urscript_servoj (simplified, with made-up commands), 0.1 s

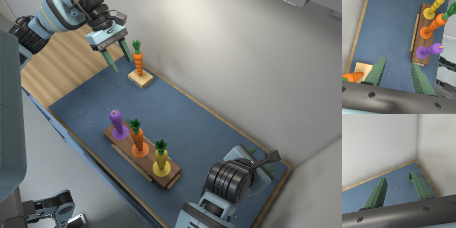R joints 127 35 -76 68 -117 57 29, 799 -253 177, 80 13 -58, 15 -99 0, 50. L joints 135 41 -65 83 -73 98 -20, 572 201 244, 16 -44 -88, -93 -36 1, 52. Torso joints 315. Base. Camera 449 -342 774, 27 47 -84, 88 -47 3
right: servoj([2.2085, 0.6039, -1.3182, 1.1896, -2.0470, 0.9898, 0.5003])
right: rq_move(138)
left: servoj([2.3531, 0.7222, -1.1290, 1.4435, -1.2701, 1.7081, -0.3419])
left: rq_move(135)
set_torso([0.315])
set_base([0.000, 0.000, 0.0000])

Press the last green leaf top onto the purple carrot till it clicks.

right: servoj([2.1558, 0.5224, -1.3045, 0.9601, -1.9912, 0.8736, 0.3307])
